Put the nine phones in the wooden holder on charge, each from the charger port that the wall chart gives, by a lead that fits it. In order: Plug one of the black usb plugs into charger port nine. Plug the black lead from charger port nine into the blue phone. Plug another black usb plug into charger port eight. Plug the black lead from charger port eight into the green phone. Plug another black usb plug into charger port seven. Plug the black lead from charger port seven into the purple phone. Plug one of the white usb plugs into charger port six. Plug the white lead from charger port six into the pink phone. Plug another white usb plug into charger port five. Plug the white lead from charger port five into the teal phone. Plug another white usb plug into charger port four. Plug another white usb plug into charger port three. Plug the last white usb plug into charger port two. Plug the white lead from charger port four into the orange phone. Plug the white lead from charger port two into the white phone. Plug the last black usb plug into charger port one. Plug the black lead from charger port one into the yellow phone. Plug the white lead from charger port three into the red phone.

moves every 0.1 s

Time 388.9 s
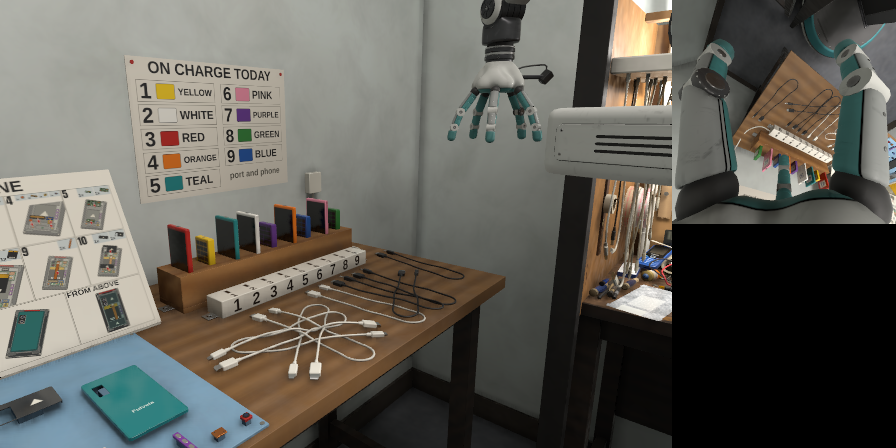C514 R584509496500600500413500451158t500410647i585472647m553573647r447573647l415472647e612386418

R501499499
Ri502499499l498499499
Ri510497495l490497495
Ri519494489l481494489
Ri518494489l482494489
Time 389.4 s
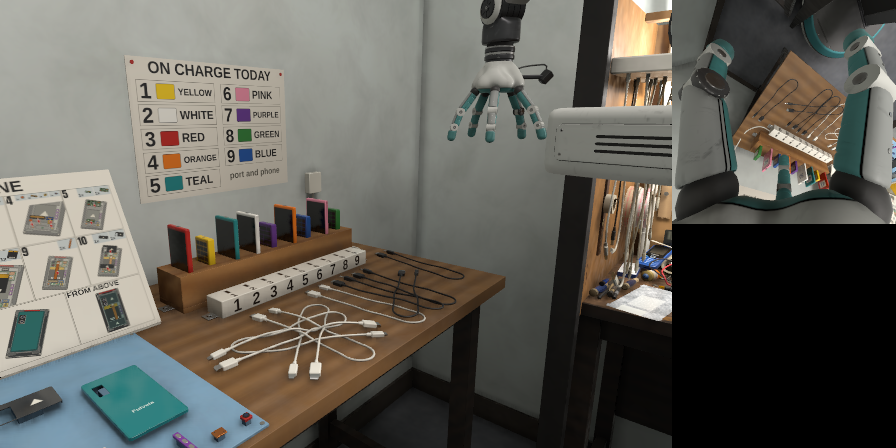C514 R584509496500600500413500451158t500410647i597468641m553573647r447573647l403468641e612386418

Ri516495489l484495489
Ri512496490l488496490
hold
Ri505499496l495499496
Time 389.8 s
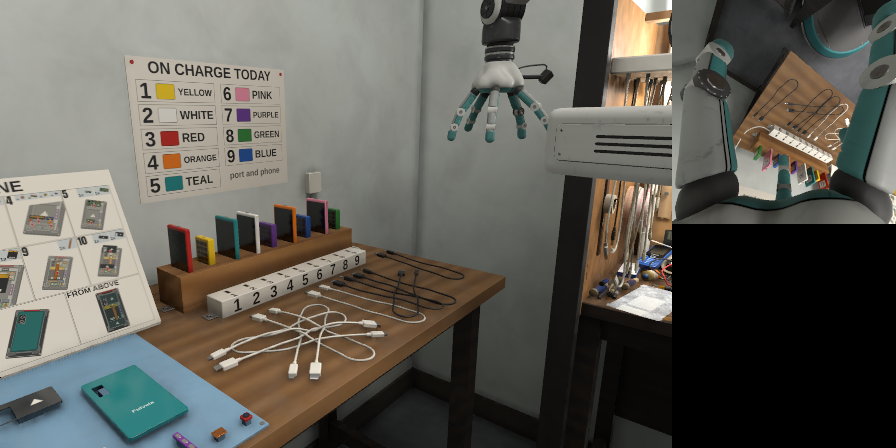C514 R584509496500600500413500451158t500410647i611464630m553573647r447573647l389464630e612386418

Ri502500499l498500499
R501497500
R501490500e500491500
R501481499e500482500
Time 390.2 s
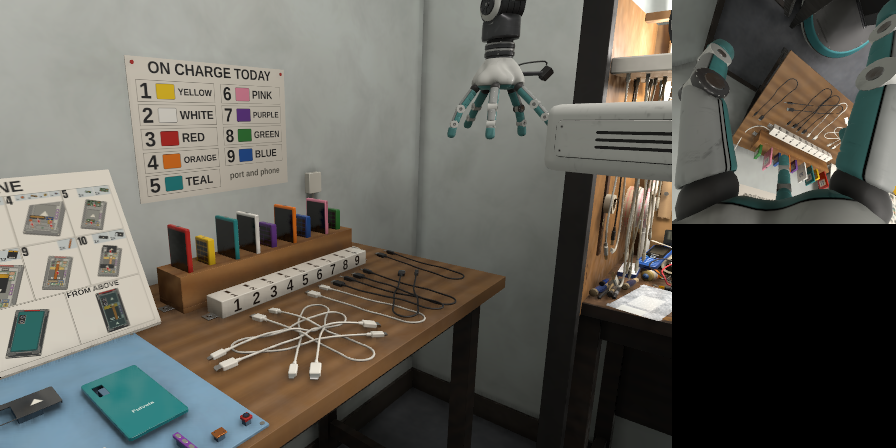C514 R584506496500600500413500451158t500410647i613464629m553573647r447573647l387464629e612385418

R502476499e500477499
R502477499i500499500l500499500e500478499
R501480500e500479501
R501487500e499485502
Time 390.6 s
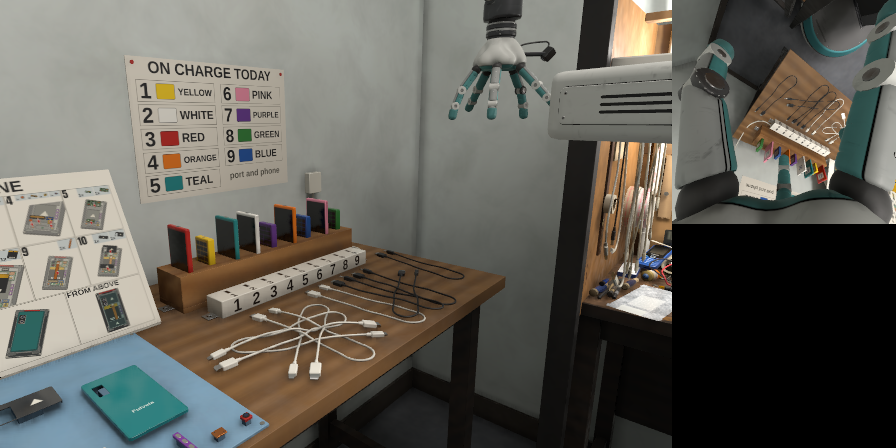C514 R584497496500600500413500451158t500410647i613463629m553573647r447573647l387463629e612376418

hold
hold
hold
R501499499
hold
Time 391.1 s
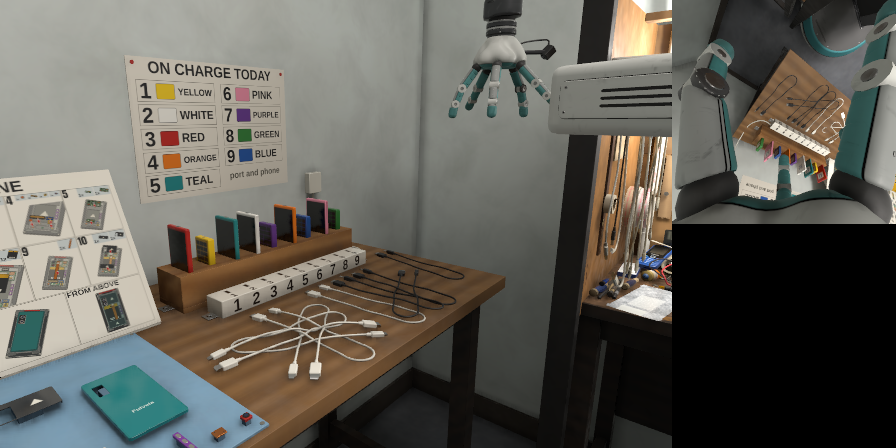C514 R584497496500600500413500451158t500410647i613463629m553573647r447573647l387463629e612374418

R506502496500505500500t500504500m498497500r502497500
R515508489500513500500t500507500m496494500r504494500
R523513484500521500500t500510500m494492500r506492500
R527515481501525501500t500510500m494492500r506492500
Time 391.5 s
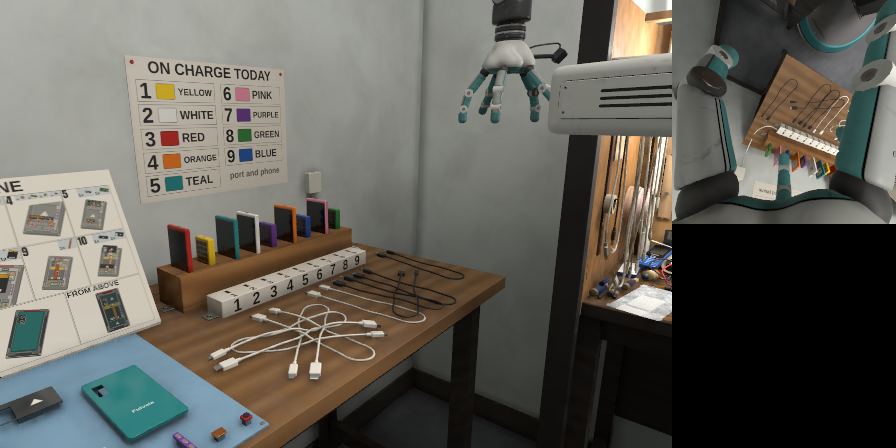C514 R589500492500600500406500467150t500417647i613463629m549567647r451567647l387463629e614374417

R528516480501527500500t500509500m494492500r506492500
R528517480500527500500t500507500m494491500r506491500
R532520469501530502500t500505500m494491500r506491500
R533520462508532505500t500505500m494491500r506491500
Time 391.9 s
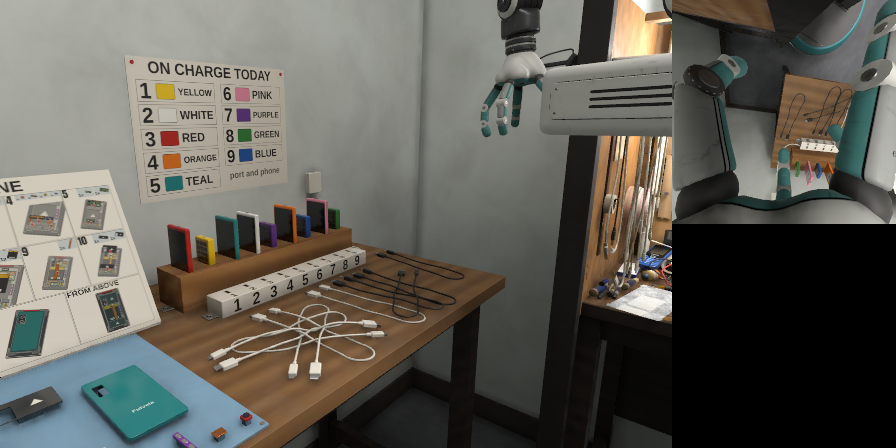C514 R598506492509599493400509500127t500427647i613463629m542557647r458557647l388463629e614374420

R533521451509530509500t500506500m493491500r507491500
R503495497503501502500t500498500m504505500r496505500 B500500500
hold
hold
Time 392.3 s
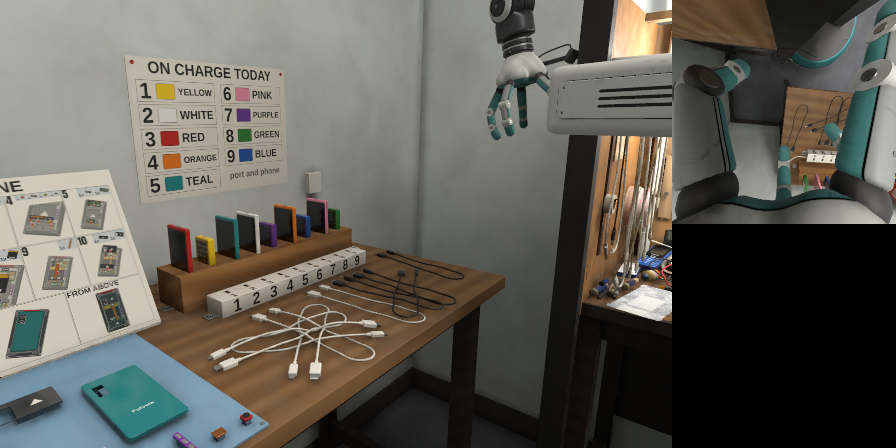C514 R600505491515598486401515501124t500428647i612463629m541556647r459556647l388463629e612376425

hold
hold
R488501500506501505500t500504500
R475499497506501504500t500509500m498498500r502498500
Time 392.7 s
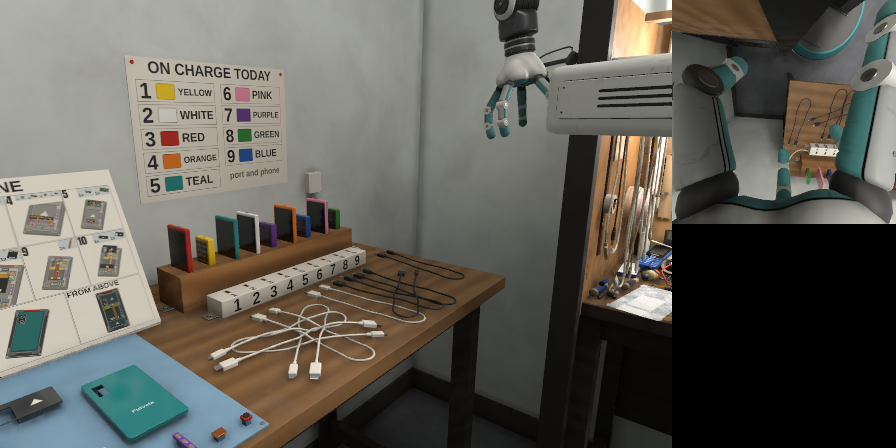C514 R599505491513599490401513503131t500427647i612463629m543559647r456559647l388463629e612376424

R467498495506503504500t500512500m496495500r504495500
R464499493505505504500m494492500r506492500
R465502488505507505500t500506500m493491500r507491500
R468505482506509505500m493491500r507491500
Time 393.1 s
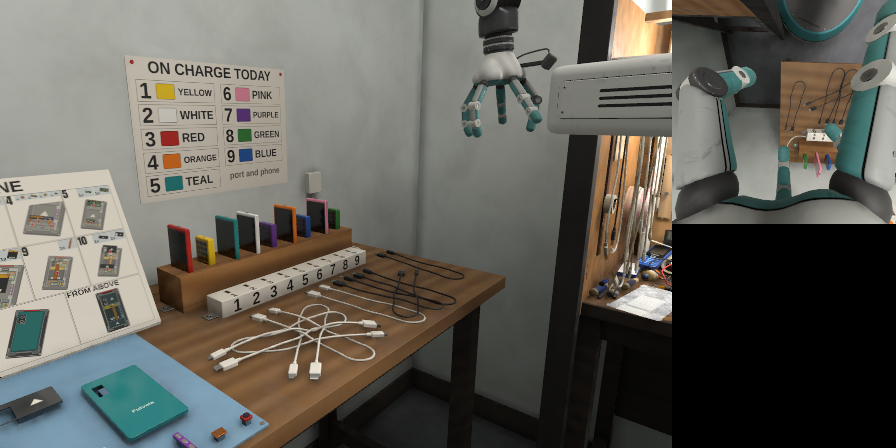C514 R583506489507600498401507511111t500439647i612463629m538552647r462552647l388463629e609375421

R473507476505510505500t500503500m493491500r507491500
R477509472504511506500t500504500m493491500r507491500
R480511471502511506500t500506500m493491500r507491500
R482511472502510505500t500507500m493490499r507490499
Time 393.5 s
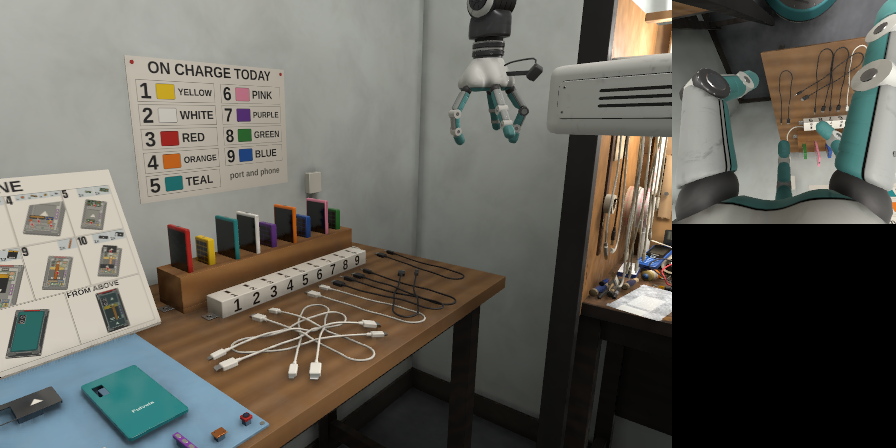C514 R571510478500600504404499527091t500443647i612463629m530542647r470542647l388463629e608374415

R486509477501508504500t500509500m493490495r507490495
R490506482501506504500t500510500m493490491r507490491
R495503490500504502500t500511496m493491488r507491488
Rt500511492m494492490r506492490
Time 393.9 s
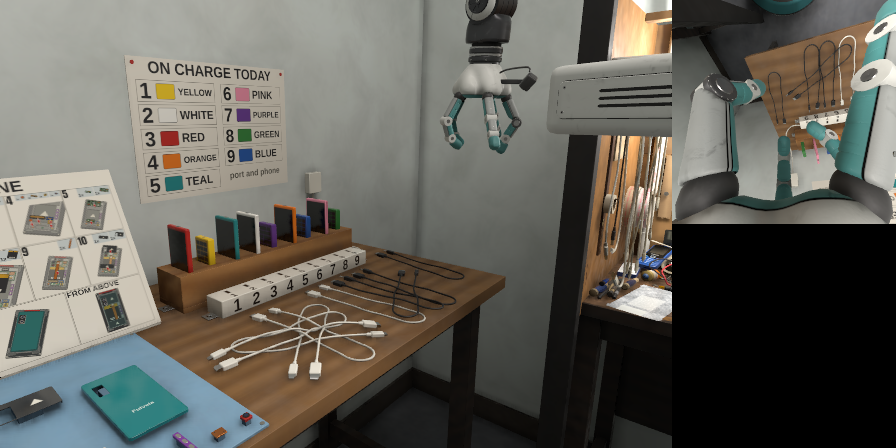C514 R566513470496600506407495536063t500455646i612463629m521529639r479529639l388463629e607373413

Rt500511489m494492494r506492494
Rt500511489m494491497r506491497
Rt500511493m494492499r506492499
Rt500508496m497495499r503495499
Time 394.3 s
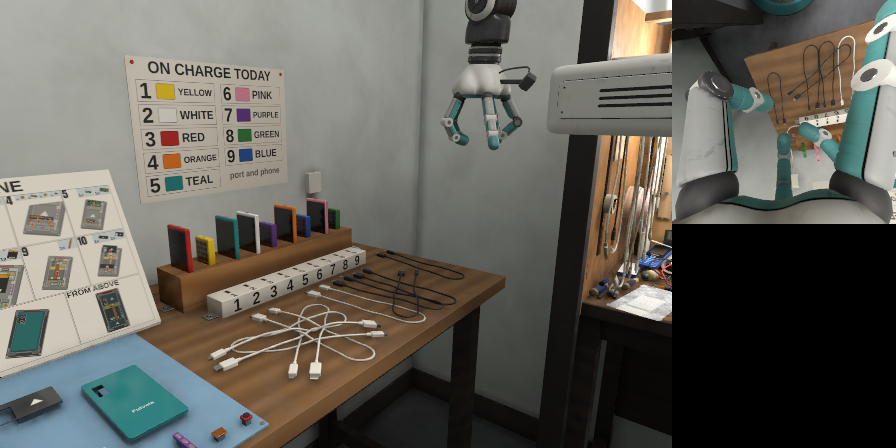C514 R566513470496600505407495536038t500469634i612463629m515520633r485520633l388463629e607373413

R502499499t500506499m497496500r503496500
Rt500505500m497496500r503496500
Rt500505500
R502499500t500505500
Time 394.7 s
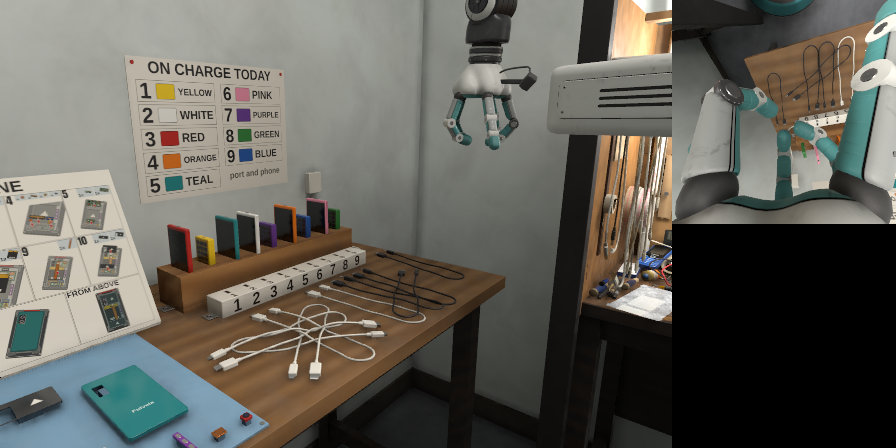C514 R566513470496600505407495536025t500476633i612463629m511515633r489515633l388463629e607373413

Rt500506500
Rt500503498i500501500m498497498r502497498l500501500
Rt500502500m500501500r500501500 B501503503
Rt500501500m500501500r500501500 B502513512
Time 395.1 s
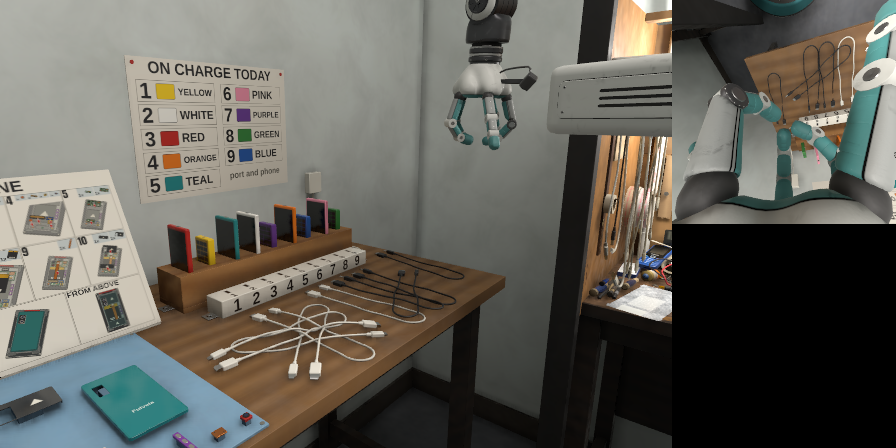C514 R566513470496600505407495536019t500481632i612464630m510513632r490513632l388464630e607373413

Ri501500499m501501501r499501501l499500499 B504528525
B506541536
B508552545
B508558551
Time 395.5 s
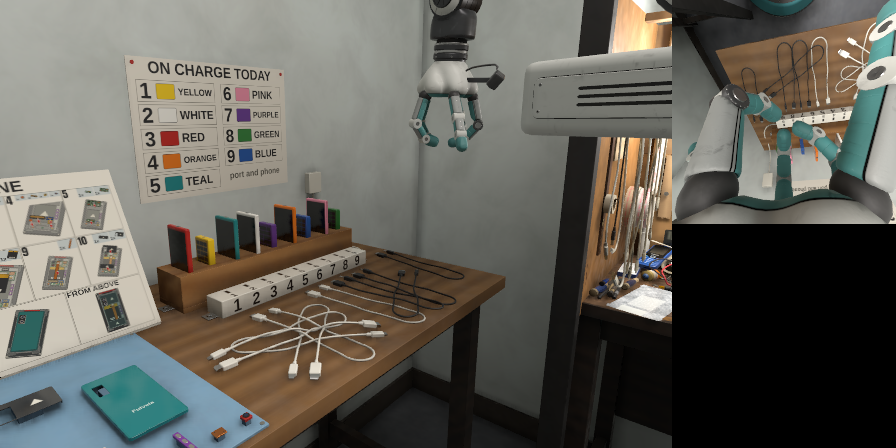C514 R543513457496600505404495526020t500482633i613464629m511515633r489515633l387464629e589373404

B508561554
B507559553
B506553548
B505543540
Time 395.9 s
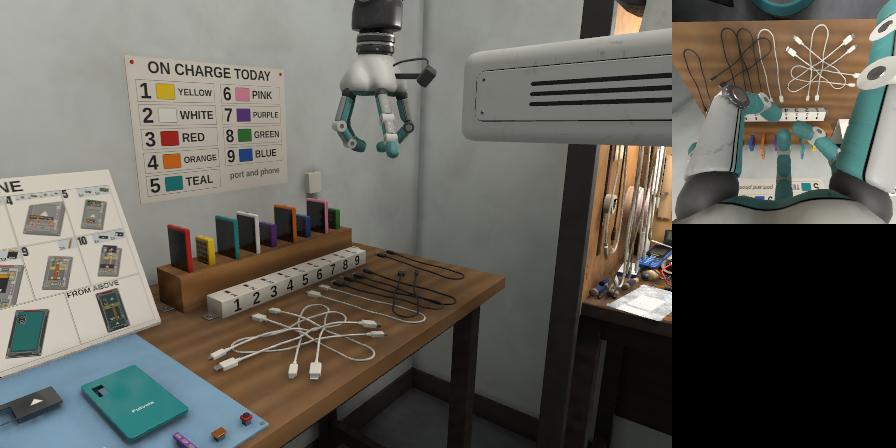C514 R508513432496600504401495511020t500482633i613464629m511515633r489515633l387464629e563373388

R504499502500500501500 B505531529
B503517516
hold
R502499501
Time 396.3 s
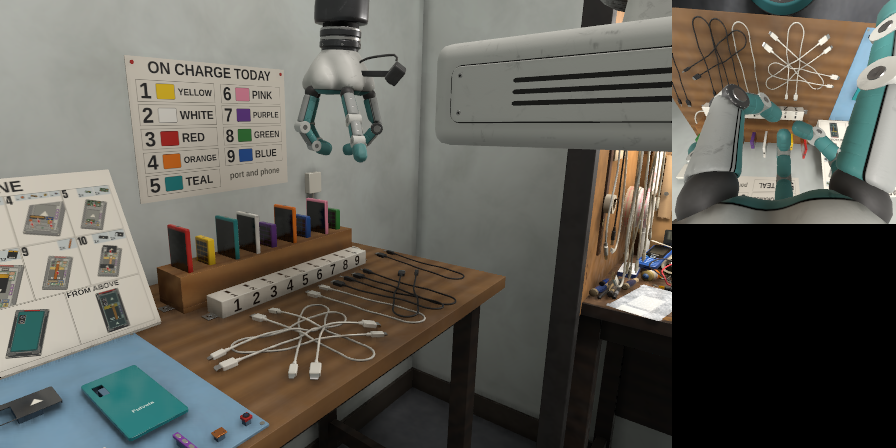C514 R498513423495600504400495506020t500482633i613464629m511515633r489515633l387464629e555373381

hold
hold
hold
hold
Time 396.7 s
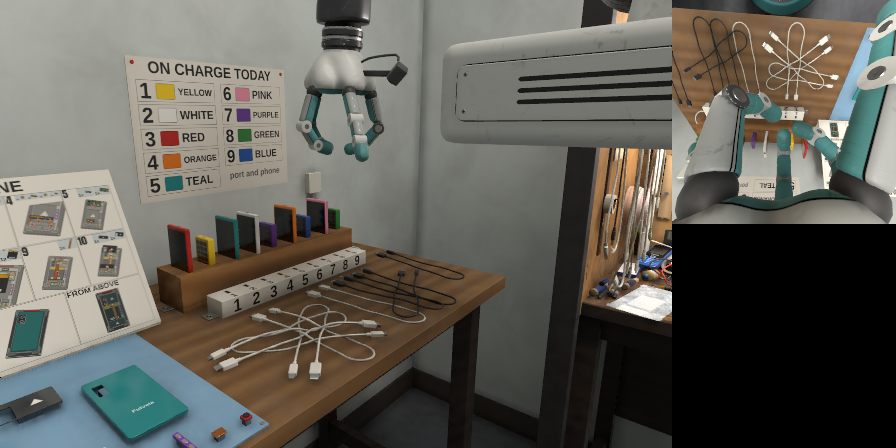C514 R498513423495600504400494506020t500482633i613464629m511515633r489515633l387464629e555373381

hold
hold
R504503510499509500500
R507507521498519499500
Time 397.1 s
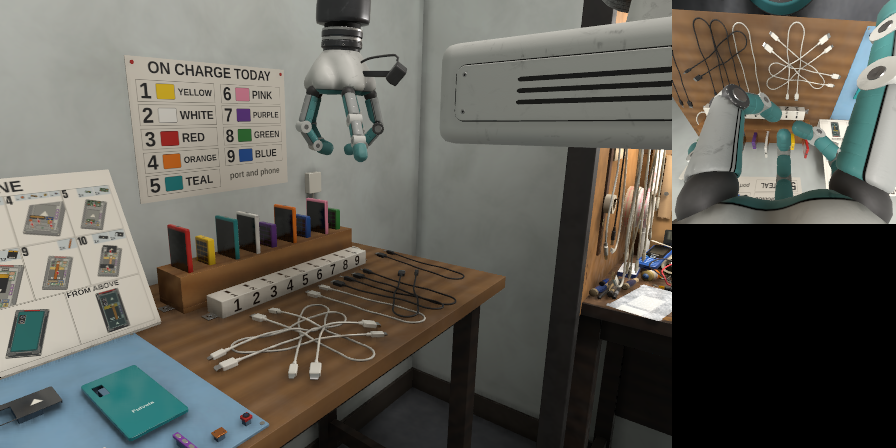C514 R498513424495600504401494511020t500482633i613464629m511515633r489515633l387464629e554374382

R509510529498526498500
R510511533498530498500
R512512534498532498500
R512512534499532498500
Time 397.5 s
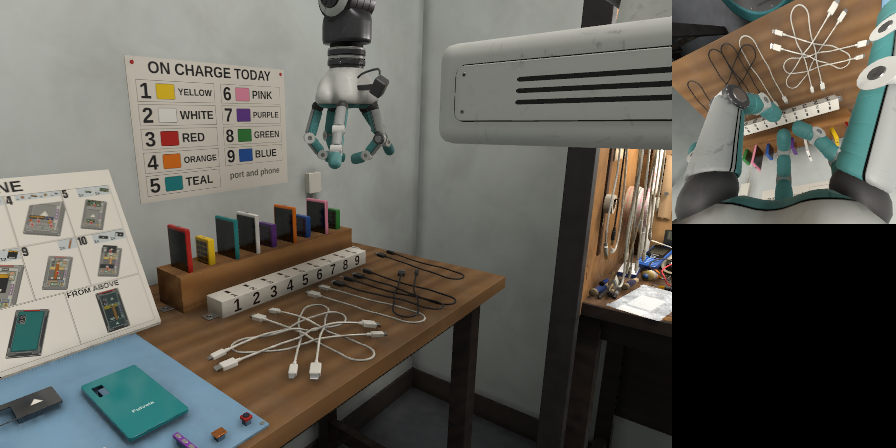C514 R501518436498600502411498546020t500482633i613464629m511515633r489515633l387464629e549377391

R512512535499532498500
R511512536500532498500
R512512536500531499500
R512512536500531499500
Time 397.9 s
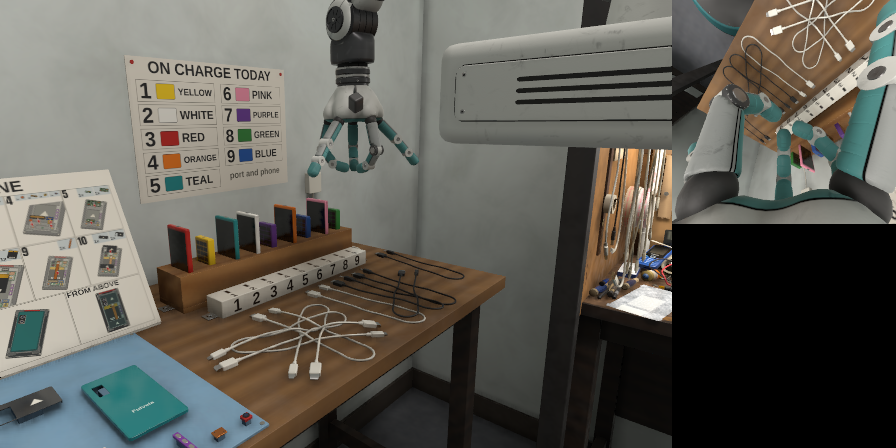C514 R507524453502600500447501585020t500482633i613464629m511515633r489515633l387464629e546382402

R512512536501532499500
R512513536501532499500
R512513537501532499500
R512513538502532499500
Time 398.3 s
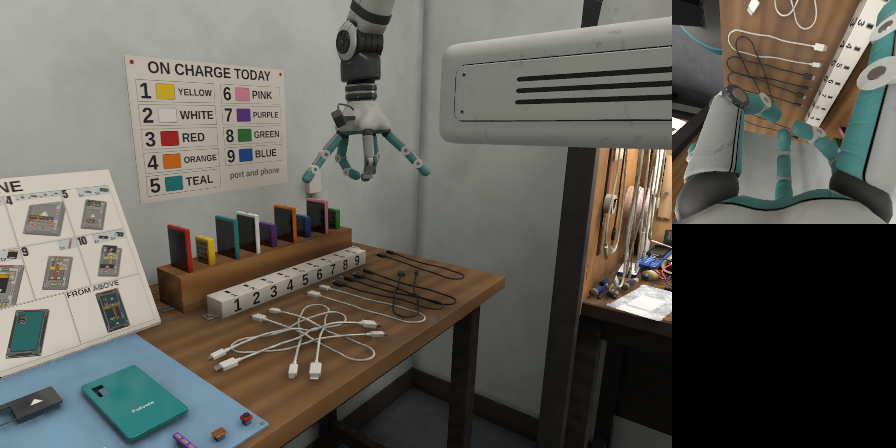C514 R511529467503600499486502599020t500482633i613464629m511515633r489515633l387464629e545389414

R512513538502532499500
R512513538502531499500
R512513538503531500500
R513513538503532500500
